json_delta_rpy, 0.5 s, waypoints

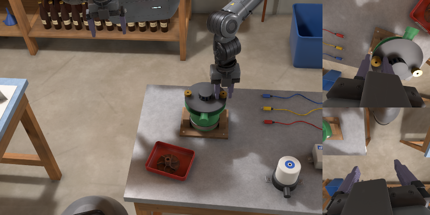R 299 -112 1158, 0 0 -100, 0 -100 0, 94. L 473 263 971, 0 0 -100, -7 -100 0, 34. Base. Camera 1409 34 1973, -67 1 -74, 8 100 -6

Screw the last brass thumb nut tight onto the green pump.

{"left": {"position": {"x": 0.2, "y": -0.1, "z": 0.4}, "rotation": {"roll": 0.0, "pitch": 0.0, "yaw": -12.1}, "grip": 0.00}, "base": {"forward": 0.0, "left": 0.1, "turn_left": 0.0}}
